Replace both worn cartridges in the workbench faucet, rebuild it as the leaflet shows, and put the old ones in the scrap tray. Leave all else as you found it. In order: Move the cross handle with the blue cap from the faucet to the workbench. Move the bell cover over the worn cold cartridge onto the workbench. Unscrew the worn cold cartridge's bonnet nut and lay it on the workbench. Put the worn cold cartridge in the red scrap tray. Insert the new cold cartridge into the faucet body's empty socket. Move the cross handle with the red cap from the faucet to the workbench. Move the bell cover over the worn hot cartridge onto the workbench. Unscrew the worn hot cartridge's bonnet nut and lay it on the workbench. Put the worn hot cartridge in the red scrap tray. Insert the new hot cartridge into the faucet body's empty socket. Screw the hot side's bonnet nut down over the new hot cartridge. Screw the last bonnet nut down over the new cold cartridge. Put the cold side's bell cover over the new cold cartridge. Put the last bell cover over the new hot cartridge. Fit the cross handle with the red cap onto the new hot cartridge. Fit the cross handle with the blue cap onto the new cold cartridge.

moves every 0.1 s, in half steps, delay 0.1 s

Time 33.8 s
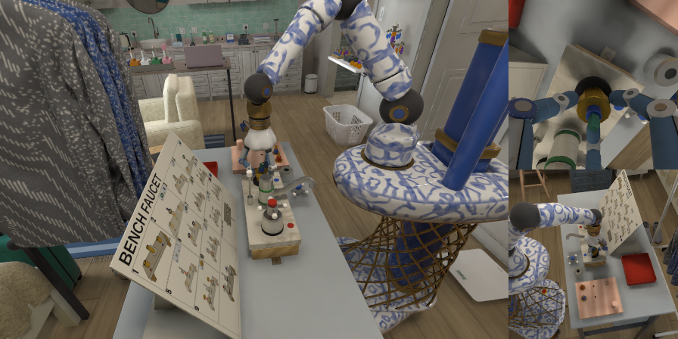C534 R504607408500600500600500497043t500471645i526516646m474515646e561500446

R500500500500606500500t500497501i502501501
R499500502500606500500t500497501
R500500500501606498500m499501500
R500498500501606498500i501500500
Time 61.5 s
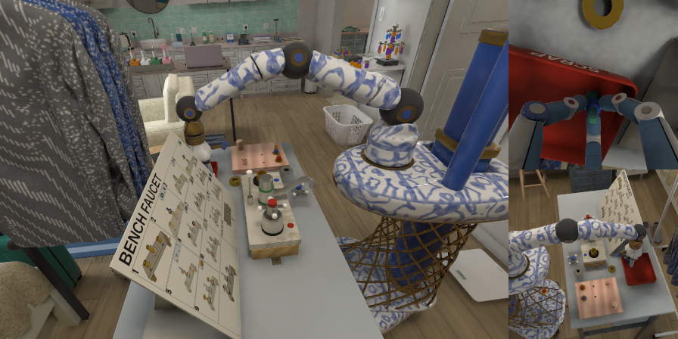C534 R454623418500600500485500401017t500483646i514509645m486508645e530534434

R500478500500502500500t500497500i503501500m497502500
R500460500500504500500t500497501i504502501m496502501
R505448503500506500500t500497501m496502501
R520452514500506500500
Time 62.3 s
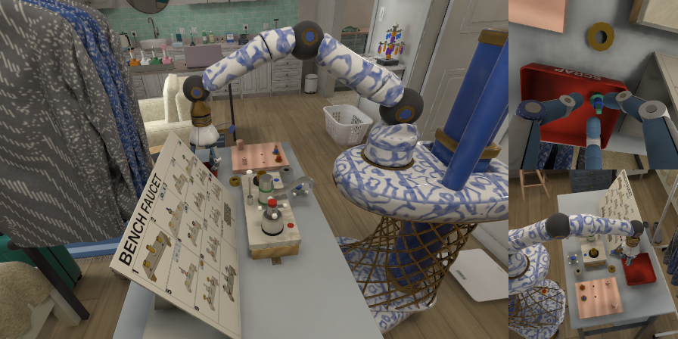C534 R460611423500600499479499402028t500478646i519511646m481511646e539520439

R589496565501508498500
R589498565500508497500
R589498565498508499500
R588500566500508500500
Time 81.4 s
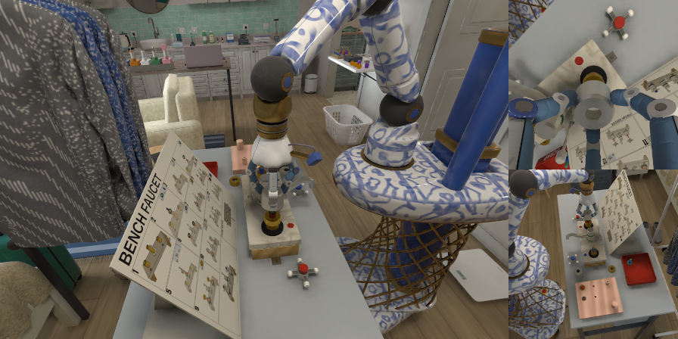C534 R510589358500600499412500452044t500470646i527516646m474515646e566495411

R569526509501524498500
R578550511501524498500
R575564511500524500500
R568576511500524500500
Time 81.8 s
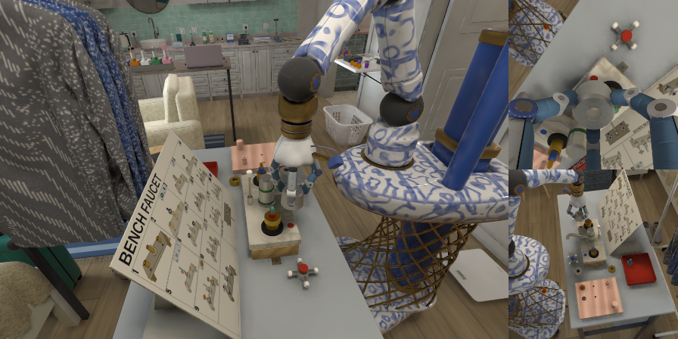C534 R524592360500600500404500471044t500470646i527516646m474515646e575491412

R556584510501522498500
R540590506501522498500
R527592504500520500500
R513574502500516500500
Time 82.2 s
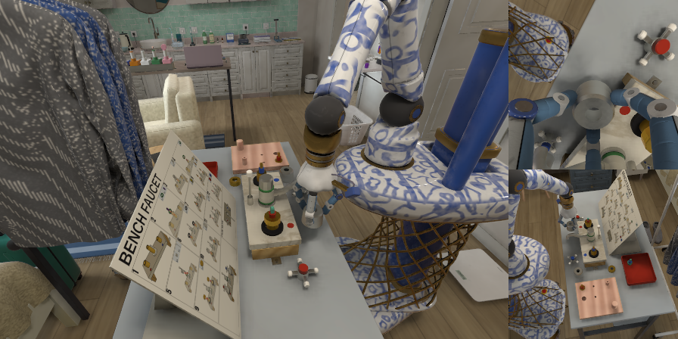C534 R536611362500600500401500488044t500470646i527516646m474515646e574492408

R504554501500514500500i491493496
R500534500
R500520500
hold
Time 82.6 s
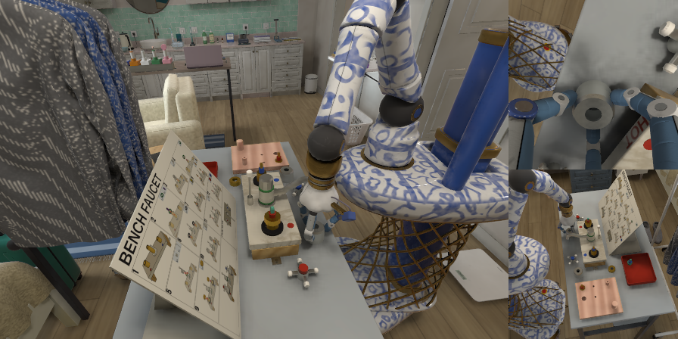C534 R538624362500600501400500498044t500470646i527515646m474515646e568497403

hold
R500504500
hold
Rt500506498i493495498m506495498
R500502500t500502500i498498500m502498500
Rt500499500i501500500m499500500
R500500500t500499500i501501500m499501500
Rt500498500i501501500m498501500
Rt500498500i502501500m498501500
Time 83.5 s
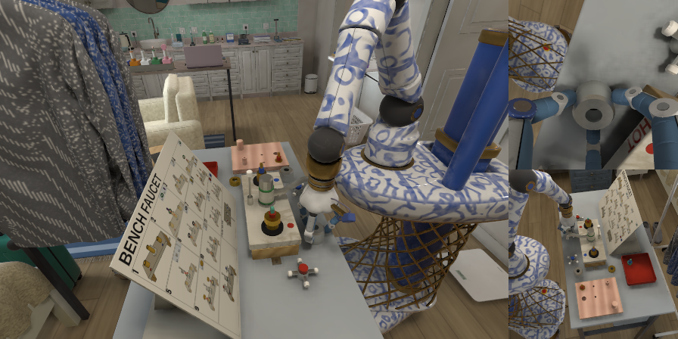C534 R538625362500600500400500498049t500468646i529517646m472516646e568497403

Rt500496500i503502500m497502500
R500490500500504500500
R500480500500512500500t500497500m498501500
R500466500500536500500t500498500m498501500
R497456500500560500500m499500500
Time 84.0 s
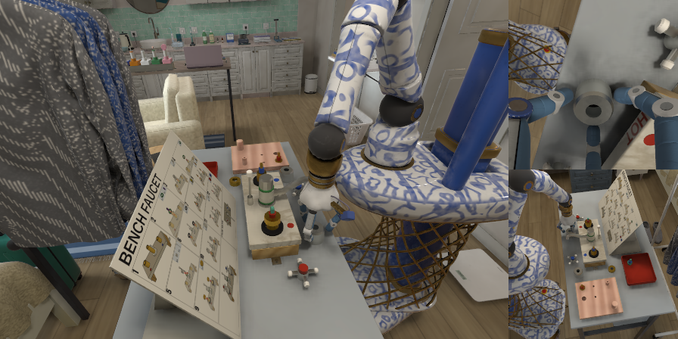C534 R538622362500600500400500506055t500464646i531518646m469518646e569496403

R491454499500576500500
R484456499500584500500e523488509
R473460496500588500500i500500501
R465464495500594500500
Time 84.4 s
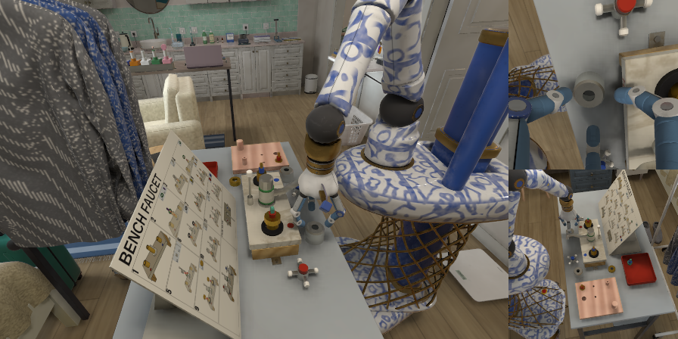C534 R536613362500600500415500553057t500463646i531518646m469518646e575493405

R460470494500596500500
R457474495500598500500
R456476493502598501500
R456480493502598501500
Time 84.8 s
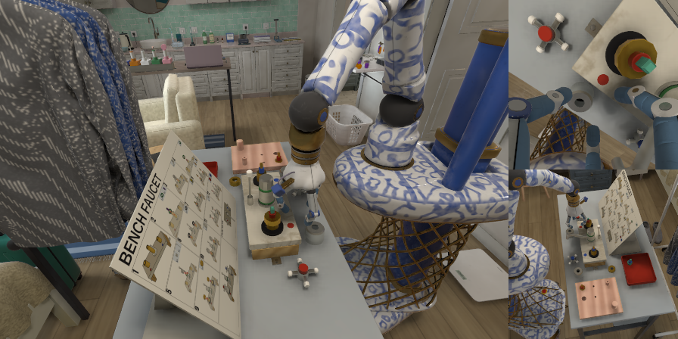C534 R528606361500600499473501596057t500463646i532518647m469518646e576493403

R453484494500596500500
R453488494500592500500
R451492493500588500500
R454500492502582501500
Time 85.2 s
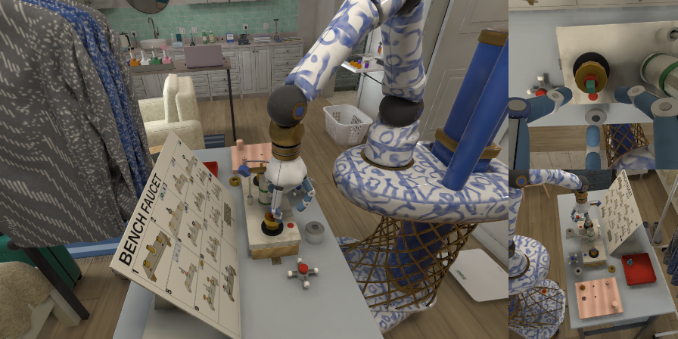C534 R516602359501600500551500586057t500463646i532518647m469518646e574495399

R466514496502572501500e489520463
R480528498500558500500e506522446
R493528500499532502500e512520452
R498520499t500502501i497498500m502499501e508512474
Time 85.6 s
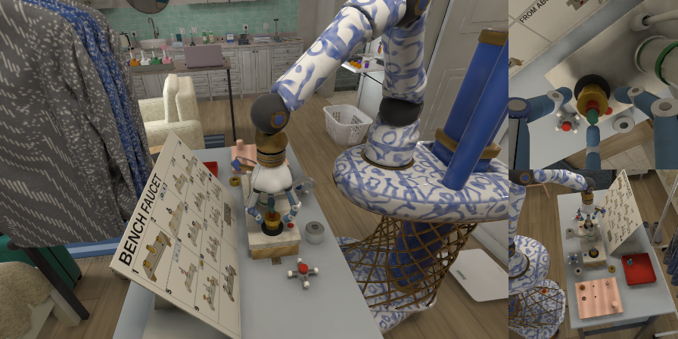C534 R510606358501600500586499551057t500463646i532518647m469518646e572500390

R499512502t500508501i492495500m507496501e505506486
R499506502500500500500t500512500i489494500m510494500e502504490
Rt500504499i498499499m502499499
R502500501t500510496i488493495m512493495
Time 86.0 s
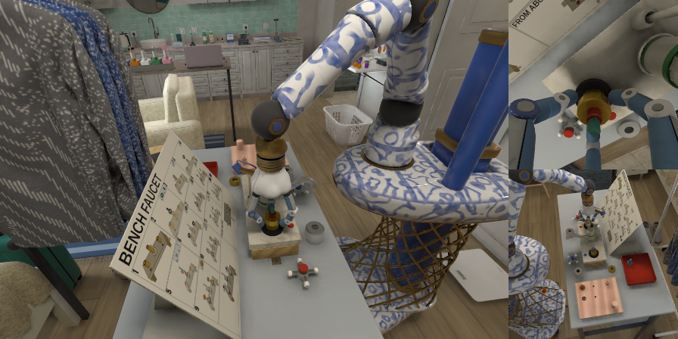C534 R510608358500600500587500550040t500472647i524514647m475514647e573502386

Rt500519492i476486487m524486488
Rt500528486i465480477m535480477
Rt500529485i464479475m536480475
Ri465480475
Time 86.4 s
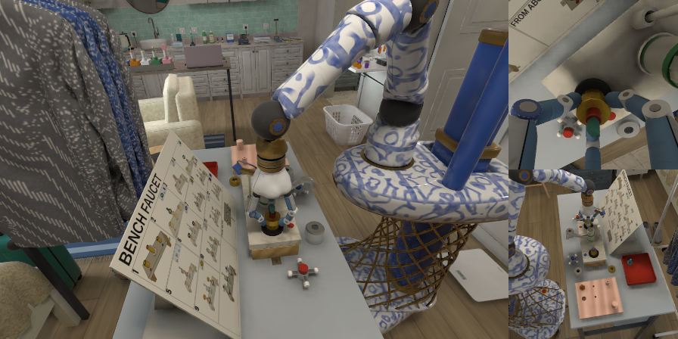C534 R510608358500600500587500550033t500476645i521512645m478512645e573502385

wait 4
R500496500
hold
hold
R502496501500480500500t500527485i466480476m535481476
R502496501500456500500t500526486i467480477m534481477
R502496501500428500500
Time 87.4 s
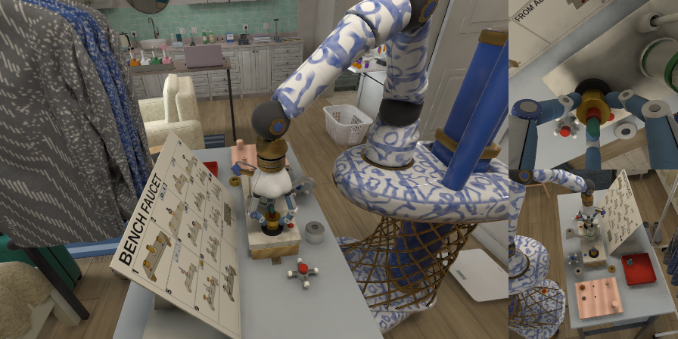C534 R510608358500600500581500559033t500476645i521512645m478512645e573502386

R502496501500406500500t500525486i468481478m534482478
R500496500500394500500
R502496501500392500500
R502496501498392499500
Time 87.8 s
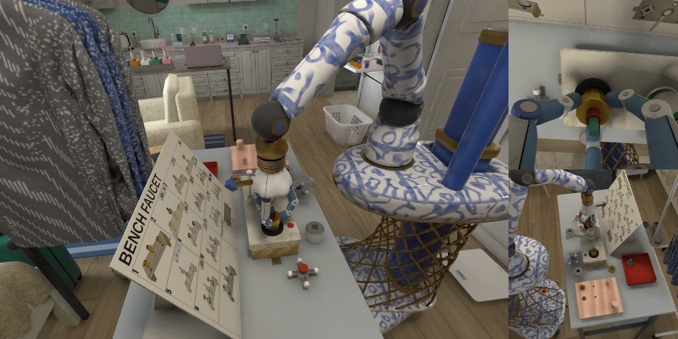C534 R510608358500600500533500595033t500476645i521512645m478513645e570501390

R502496501498392499500
R499496502499394502500
R499496502499394502500
R499496502500392500500
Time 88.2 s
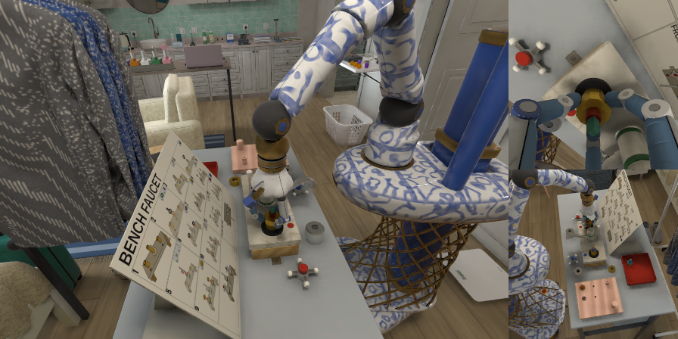C534 R510608358500600500445500583033t500476645i522511645m478513645e568500394

R499496502500392500500t500526486i466483477m532481478
R499496502498392499500
R499496502498394499500
R499496502500392500500
